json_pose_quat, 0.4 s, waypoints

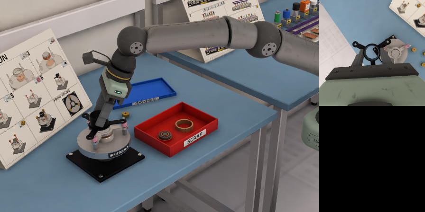R 767 -309 1078, 38 -22 -90, -50 -87 0, 48. Base. Camera 1445 669 1810, -58 -63 -51, -73 68 -2
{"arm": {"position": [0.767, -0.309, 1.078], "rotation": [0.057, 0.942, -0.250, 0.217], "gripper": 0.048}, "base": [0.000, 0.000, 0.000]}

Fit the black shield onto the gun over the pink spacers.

{"arm": {"position": [0.713, -0.375, 1.074], "rotation": [0.057, 0.942, -0.251, 0.216], "gripper": 0.038}}
